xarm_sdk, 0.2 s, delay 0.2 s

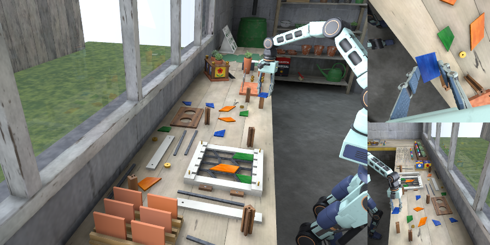R 600 -242 150, 1 -1 -100, 100 9 1, 51. Base. Camera -5 1308 708, 55 -71 -43, -79 -62 1
arm.set_servo_cartesian([599.7, -241.6, 150.0, 179.7, 0.4, 94.9])
arm.set_gripper_position(312)
base.move(0.0, 0.0, 0.0)

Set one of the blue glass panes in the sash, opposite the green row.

arm.set_servo_cartesian([576.9, -167.3, 208.2, 180.0, 0.2, 86.5])
arm.set_gripper_position(282)
